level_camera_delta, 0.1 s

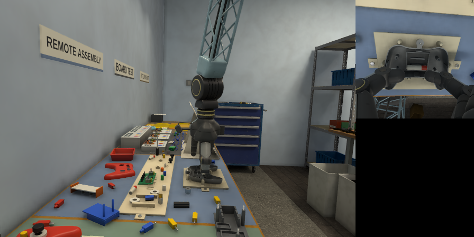R 96 259 789, 0 100 7, 3 -7 100, 35, tips 0 -30 158, 30 120 161, 0 28 160, -30 120 161. Camera 1103, 0 11 99, 100 -3 0

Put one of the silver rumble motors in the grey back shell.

R480493472500503500492t500500499i500504496m500499500r500504496
